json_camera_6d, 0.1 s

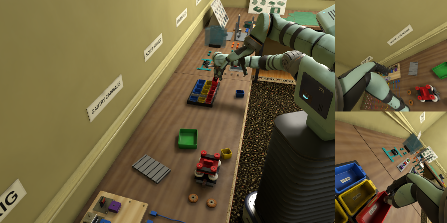R 343 -242 1842, 5 84 53, 19 -53 82, 0, tips 13 33 104, 20 45 105, 5 43 105. L 241 -136 962, 5 81 59, 98 -15 13, 81, tips 13 10 103, 18 -89 104, 3 -90 105. Base. Camera 985, -4 -80 -59
{"right": {"position": [0.343, -0.242, 1.842], "rotation": [-0.980, -0.062, 0.191, 0.194, -0.532, 0.824], "gripper": 0.000, "thumb": [0.013, 0.033, 0.104], "index": [0.020, 0.045, 0.105], "middle": [0.005, 0.043, 0.105]}, "left": {"position": [0.241, -0.136, 0.962], "rotation": [-0.192, -0.571, 0.798, 0.980, -0.152, 0.127], "gripper": 0.081, "thumb": [0.013, 0.010, 0.103], "index": [0.018, -0.089, 0.104], "middle": [0.003, -0.090, 0.105]}, "base": [0.000, 0.000, 0.000]}

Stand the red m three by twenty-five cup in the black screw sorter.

{"right": {"position": [0.343, -0.237, 1.845], "rotation": [-0.980, -0.063, 0.191, 0.195, -0.532, 0.824], "gripper": 0.000, "thumb": [0.013, 0.043, 0.100], "index": [0.019, 0.041, 0.103], "middle": [0.005, 0.037, 0.103]}, "left": {"position": [0.241, -0.136, 0.962], "rotation": [-0.192, -0.570, 0.799, 0.980, -0.152, 0.127], "gripper": 0.081, "thumb": [0.013, 0.010, 0.103], "index": [0.018, -0.089, 0.104], "middle": [0.003, -0.090, 0.105]}, "base": [0.000, 0.000, 0.000]}
